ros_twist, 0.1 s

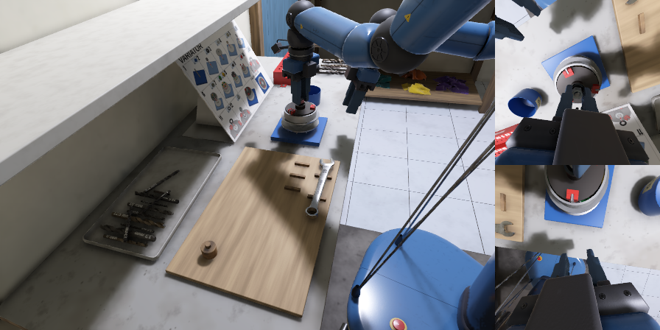R 385 -126 93, 22 13 -97, 51 -86 0, 36. L 518 -72 117, 0 0 -100, 41 91 0, 21. Base. Camera 164 693 544, 47 -62 -62, -84 -54 -9

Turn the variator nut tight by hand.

right_twist: {linear: {x: 0.000, y: 0.000, z: 0.000}, angular: {x: 0.00, y: 0.00, z: 0.00}}
right_gripper: {position: 0.036}
left_twist: {linear: {x: 0.000, y: 0.000, z: 0.000}, angular: {x: 0.00, y: 0.00, z: 0.00}}
left_gripper: {position: 0.036}
cmd_vel: {linear: {x: 0.000, y: 0.000}, angular: {z: 0.00}}
